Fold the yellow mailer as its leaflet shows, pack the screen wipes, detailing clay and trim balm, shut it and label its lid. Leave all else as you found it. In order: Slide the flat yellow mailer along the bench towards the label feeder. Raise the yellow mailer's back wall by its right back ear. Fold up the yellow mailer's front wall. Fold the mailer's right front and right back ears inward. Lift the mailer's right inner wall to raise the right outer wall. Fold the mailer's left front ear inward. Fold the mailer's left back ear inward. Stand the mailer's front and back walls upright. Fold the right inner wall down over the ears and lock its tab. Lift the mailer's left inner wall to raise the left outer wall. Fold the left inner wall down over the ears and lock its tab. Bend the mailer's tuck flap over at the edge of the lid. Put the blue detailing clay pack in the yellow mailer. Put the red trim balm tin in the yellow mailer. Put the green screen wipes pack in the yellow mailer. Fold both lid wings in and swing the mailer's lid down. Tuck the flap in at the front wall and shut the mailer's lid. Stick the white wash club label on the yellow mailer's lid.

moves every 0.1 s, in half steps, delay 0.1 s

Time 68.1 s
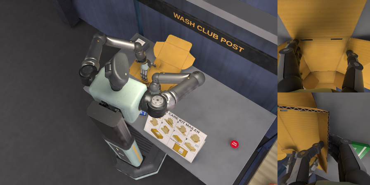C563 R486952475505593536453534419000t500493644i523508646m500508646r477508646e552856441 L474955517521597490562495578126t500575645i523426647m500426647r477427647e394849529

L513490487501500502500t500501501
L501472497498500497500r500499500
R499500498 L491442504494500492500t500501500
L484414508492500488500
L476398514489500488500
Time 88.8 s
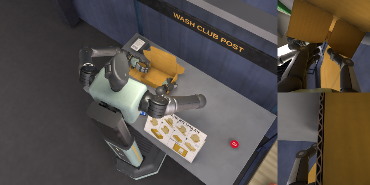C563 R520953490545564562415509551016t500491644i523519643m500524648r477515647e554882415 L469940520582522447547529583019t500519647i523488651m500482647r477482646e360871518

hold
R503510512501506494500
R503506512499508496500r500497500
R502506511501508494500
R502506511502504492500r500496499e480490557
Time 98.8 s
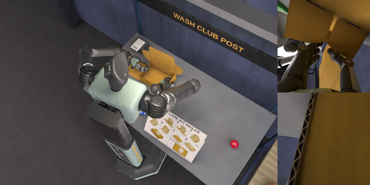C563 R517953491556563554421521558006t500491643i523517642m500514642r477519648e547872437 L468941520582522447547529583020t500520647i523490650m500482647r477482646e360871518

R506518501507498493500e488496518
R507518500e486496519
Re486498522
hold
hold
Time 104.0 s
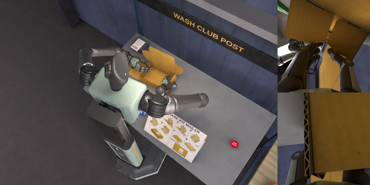C563 R517950491538565566417492555034t500480645i523538646m500532646r477527647e558877412 L468941520581522446547530583020t500520647i523490650m500482647r477482646e360871518

R501498497511500517500t500505500m500496500r500495500
R501498497512500518500m500496500r500495500
R501498497512500518500t500504500m500496500r500495500
R501500497512500518500t500504500m500496500r500495500
R499502496510500515500t500504500m500499500r500498500
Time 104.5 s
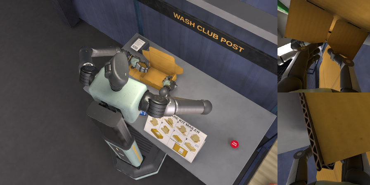C563 R517950491527563573420473553025t500485645i523538647m500528646r477522647e561876400 L468941520581522446547530583020t500520647i523490650m500482647r477482646e360871518

R501506497t500502499i500498499
R499510498t500505497i500496499m500498499r500495498
R499512498t500509496i500494499m500495499r500492498
R497510499t500509496i500495500r500492498
Ri500495500m500496500r500492498
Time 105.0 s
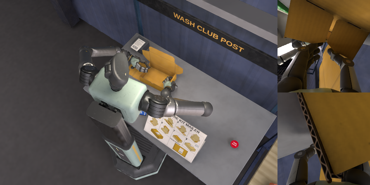C563 R518951491526561575421469553018t500489643i523533646m500524646r477521646e561877399 L469941520581522446547530583020t500520647i523490650m500482647r477482646e360871518

Rt500508497m500497500r500492498
Rr500491498
R494504499i500498500m500498500
Rt500508498i500497501m500497501r500497501
Ri500494500m500493498r500493498
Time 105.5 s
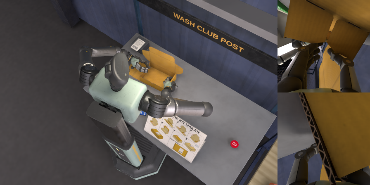C563 R518951491526562575421469553013t500490643i523529646m500521646r477520647e561877399 L469941520581522446547530583020t500520647i523490650m500482647r477482646e360871518

Ri500493499m500493498
Ri500493498m500493498
Ri500493498m500493497
Ri500493498m500493498
Ri500493498
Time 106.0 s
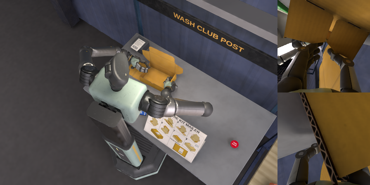C563 R518951491526562574421469553007t500491643i523520644m500516644r477520647e561877399 L469941520581522446547530583020t500520647i523490650m500482647r477482646e360871518

Ri500493497m500495498
hold
hold
R493506500488498482500e489510537
R493510500478498464500
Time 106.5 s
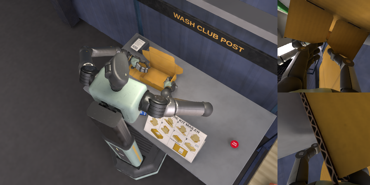C563 R518952491529563572419476553006t500491643i523513642m500515644r477519646e561877402 L469941520581523447547529583020t500520647i523490650m500482647r477482646e360871518

R491514501483500468500i500493497
R493514500492502477500r500496499
R494512499492500481500
R494512499492500481500r500496499
R496514501491502480500i500493497r500496499e456498592
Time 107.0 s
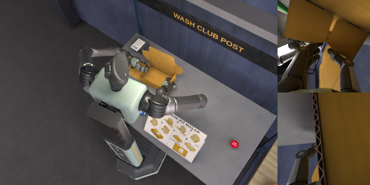C563 R518953491541563566416499554005t500491643i523513641m500514644r477515645e554880417 L469941520581522447547530583020t500520647i523490650m500482647r477482646e360871518

R496516501490502478500i500494498r500496499e449474621
R501516504490502478500e444462620
R504516507492504477500e446468606
R506516506
hold
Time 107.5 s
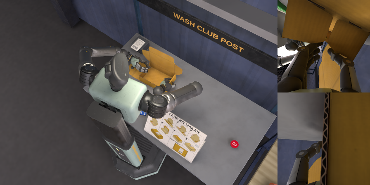C563 R516952490547563562415513552005t500491644i523517642m500514644r477512645e549873434 L469941520581522446547529583021t500520647i523489650m500482647r477482646e360871518

Ri500494498r500498499
Rr500497499
R503516505500506493500t500507498i500493498r500496499
R498514501502510503500
R496508498504512517500e517540428
R497506499499508513500t500508497r500495498e517540418
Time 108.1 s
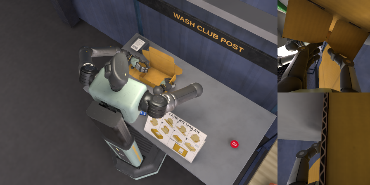C563 R516953490546565561416508554005t500491644i523516642m500514644r477512645e552878423 L468941520581522446547530583021t500520647i523489650m500482647r477482646e360871518

R501504502492504503500
R501504502489502495500
R501506502487502492500
R501508502
R500510500495500496500i500494498r500496499
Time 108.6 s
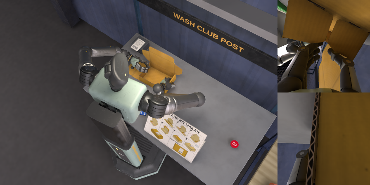C563 R516953490547570554418511557005t500491644i523515642m500514643r477512644e552882418 L468941520581522446547529583021t500520647i523489650m500482647r477482646e360871518

R502508499
R502508499
hold
hold
R502510499
R502512499
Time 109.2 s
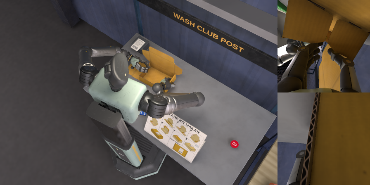C563 R516953490547570553418512557005t500491645i523515642m500513643r477511644e552882419 L468941520581522446547529583021t500520647i523489650m500482647r477482646e360871518

R502514499
R502514499
R502514499
hold
hold
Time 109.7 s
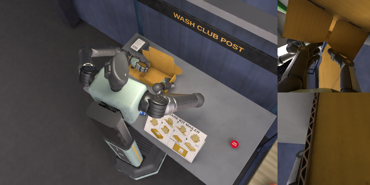C563 R516954490547570553418512557005t500490645i523514642m500513643r477511644e552883417 L468941520581522446547529583021t500520647i523489650m500482647r477482646e360871518

R504512499
hold
hold
R504514499
R503516501
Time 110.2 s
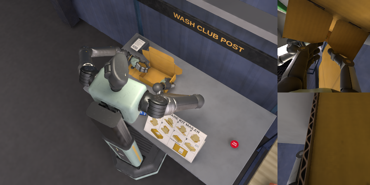C563 R516954491547571553418512557005t500490645i523514642m500513643r477511644e552884416 L468941520581522446547529583021t500520647i523489650m500482647r477482646e360871518

R504518499
R504518499
R506520501
hold
hold
